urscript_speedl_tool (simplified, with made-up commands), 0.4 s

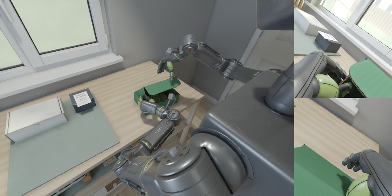R 113 433 662, -5 99 -12, -57 7 82, 89, tips 15 -5 124, 21 99 126, 4 99 125, -12 100 122, -28 100 105. L -4 533 579, -22 27 94, 97 13 19, 0, tips 21 -43 123, 21 -59 126, 4 -55 127, -13 -56 121, -20 -50 109. Base. Camera 1425, 1 68 73, 100 -2 0

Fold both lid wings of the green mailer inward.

right: speedl(in_tool([0.101, 0.015, 0.020, 0.22, -0.23, -0.30]), a=5)
right: rq_move(17)
right: set_thumb([0.000, 0.000, 0.000])
right: set_index([0.000, 0.000, 0.000])
right: set_middle([0.000, 0.000, 0.000])
right: set_ring([0.000, 0.000, 0.000])
right: set_little([0.000, 0.000, 0.000])
left: speedl(in_tool([-0.001, -0.002, 0.000, 0.00, 0.00, 0.00]), a=5)
left: rq_move(255)
left: set_thumb([0.000, 0.000, 0.000])
left: set_index([0.000, 0.000, 0.000])
left: set_middle([0.000, 0.000, 0.000])
left: set_ring([0.000, 0.000, 0.000])
left: set_little([0.000, 0.000, 0.000])
set_base([0.000, 0.000, 0.000])
